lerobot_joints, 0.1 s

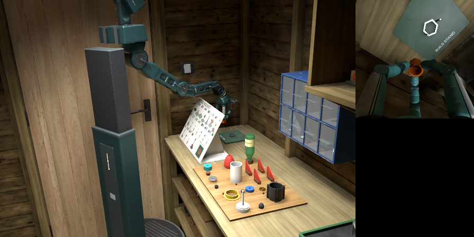R joints 14 47 44 -9 -52 -166, 664 -155 914, 0 0 -100, -91 42 0, 29, tips 0 -21 152, 21 12 152, -20 12 152. Torso joints 748. Base. Camera -1056 -1337 1627, 69 65 -32, 67 -74 -5
{"j1.pos": 13.5, "j2.pos": 46.7, "j3.pos": 44.4, "j4.pos": -9.3, "j5.pos": -52.1, "j6.pos": -165.6, "grip.pos": 19, "thumb_x.pos": 0.0, "thumb_y.pos": -21.2, "thumb_z.pos": 152.2, "index_x.pos": 20.6, "index_y.pos": 11.9, "index_z.pos": 152.2, "middle_x.pos": -19.9, "middle_y.pos": 11.5, "middle_z.pos": 152.1, "t1.pos": 748.0, "forward.pos": 0.0, "left.pos": 0.0, "turn_left.pos": 0.0}

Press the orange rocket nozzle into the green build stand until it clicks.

{"j1.pos": 13.8, "j2.pos": 46.6, "j3.pos": 44.9, "j4.pos": -9.0, "j5.pos": -52.3, "j6.pos": -165.9, "grip.pos": 9, "thumb_x.pos": 1.0, "thumb_y.pos": -12.8, "thumb_z.pos": 149.0, "index_x.pos": 8.7, "index_y.pos": 3.9, "index_z.pos": 146.2, "middle_x.pos": -8.6, "middle_y.pos": 7.8, "middle_z.pos": 147.7, "t1.pos": 748.0, "forward.pos": -3.3, "left.pos": 0.1, "turn_left.pos": -2.5}
